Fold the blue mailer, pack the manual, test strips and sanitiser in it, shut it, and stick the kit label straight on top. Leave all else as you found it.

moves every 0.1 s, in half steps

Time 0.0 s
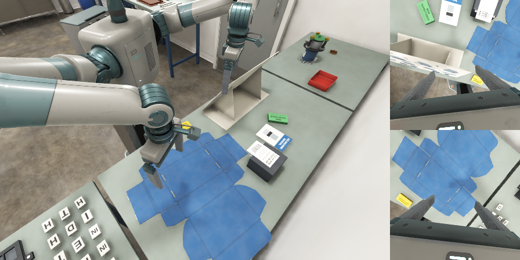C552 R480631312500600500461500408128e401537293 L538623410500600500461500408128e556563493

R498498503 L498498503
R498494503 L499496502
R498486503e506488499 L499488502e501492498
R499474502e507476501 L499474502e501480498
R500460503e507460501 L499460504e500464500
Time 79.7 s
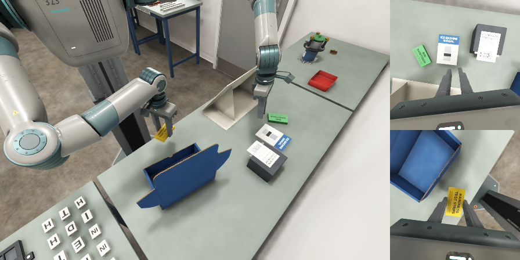C552 R466655365500600500411500545049e407589304 L576648385516598491450500413037e557544467

R445494404500458500500 L587560480513528518540
R433494385500448500500 L597572476515532519540e506550391
R428492376500444500500 L596580475515532519540e500570378
R425492376501442501500 L582588480512528516540
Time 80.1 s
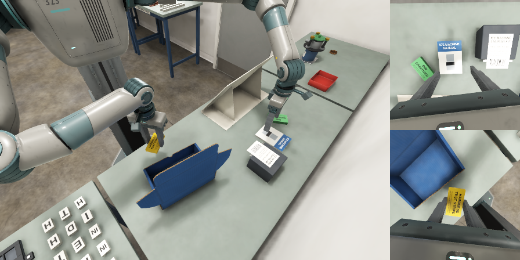C552 R457654349500600500402500521048e393582293 L591659381505600497437501422112e558550452

R424492372500440500500 L554604488507518510515
R423490368500438500500 L531612496
R420490362500436500500 L511604501
R419490363500436500500 L501582501
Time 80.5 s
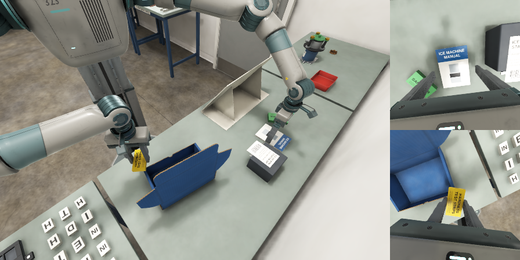C552 R446653327501600500401501487048e373573283 L599676380499600500431499428127e556563439

R420492367499438501500 L497550503
R428492376499444501500 L496524501500500497494
R440494398499452501500 L499506501
R454494423500464500500 L499498501500500500494
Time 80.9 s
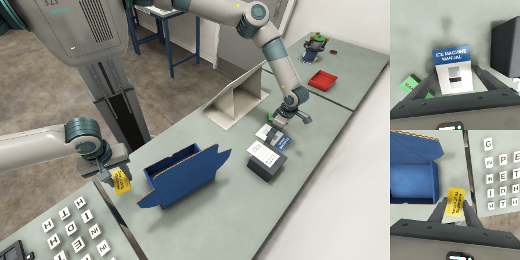C552 R434652307500600500410500456048e356566279 L598683380500600500431500428121e555568436

R471496453500478500500 L499498501500500500500
L499498501500500500494
hold
L497498500500500500494
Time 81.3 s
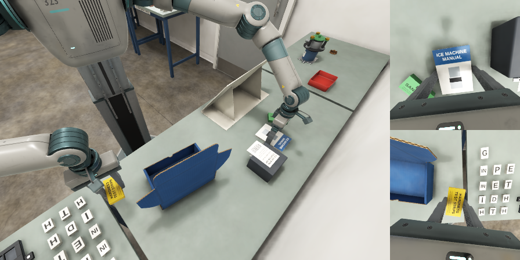C552 R430652301500600500415500448048e351564278 L599683380500600500431500428109e555568436

hold
L496498501500500500494
R497498500500498500500
hold
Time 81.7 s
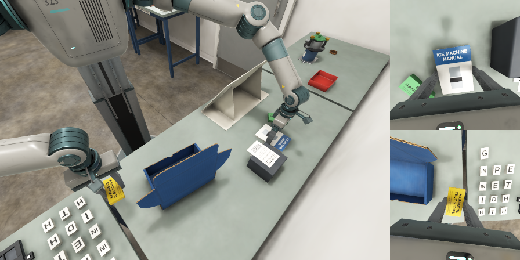C552 R431652301500600500415500447048e351564278 L599683380500600500431500428105e555568436

hold
L496492501
L497466500
L496430501
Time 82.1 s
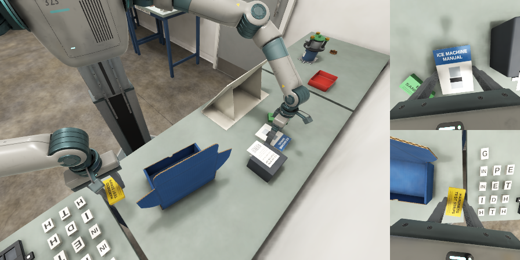C552 R431652301500600500415500447048e351564278 L599681379500600500431500428105e555567436

L491386502500496500500
L474362510500490500500e520414555
L434380522500478500500
L388418534500468500500
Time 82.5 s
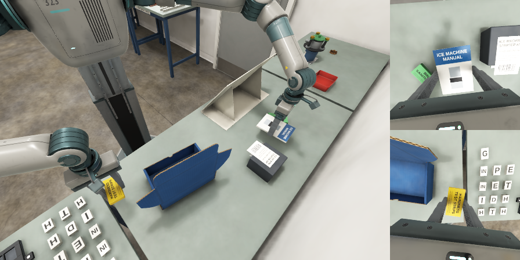C552 R430652301500600500415500447048e351564278 L594662381501600500436500423105e558555446

L350458534500458500500
L332482521500454503500
L328492492500454503500
L329498461500454503500e501498469
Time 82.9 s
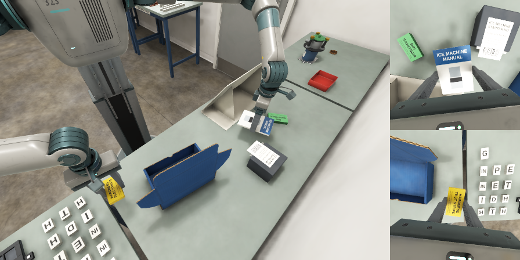C552 R430651301500600500415500447048e351564278 L568659384501600500457500410105e558549458

R497500500 L331498440501454501500
L333498430501452501500
L333498427499452501500
L335498426499452501500e493520398
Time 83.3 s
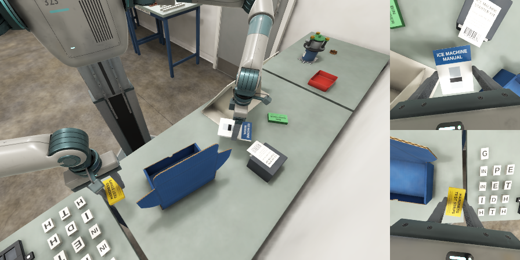C552 R430652301500600500415500447048e351564278 L542659372501600500481501402105e558550447

L336496427499454501500e488518386
L336498427499454501500
L336498427499454501500
L338498426500452500500
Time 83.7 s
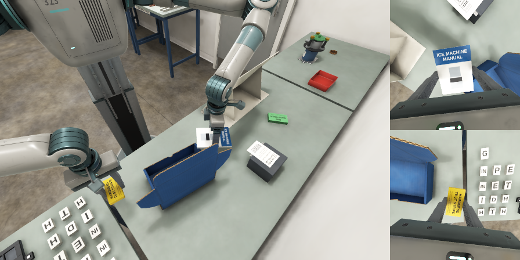C552 R430652301500600500415500447048e351564278 L517659361500600500507500400105e556554429

L342496419500452500500e456534359
L348496411500452500500e445532353
L371496391499454501500e435528354
L394502372499454501500
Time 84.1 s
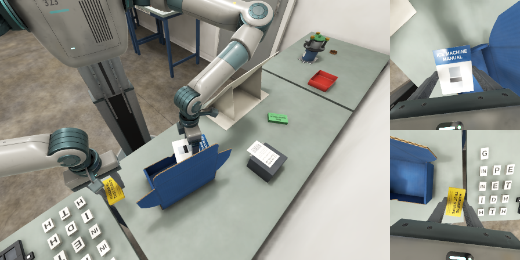C552 R430652301500600500415500447048e351564278 L494659345500600501533500405105e548559406

L420526367499456501500
L439556380499458501500
L460590417497470500500
L479612457497484500500
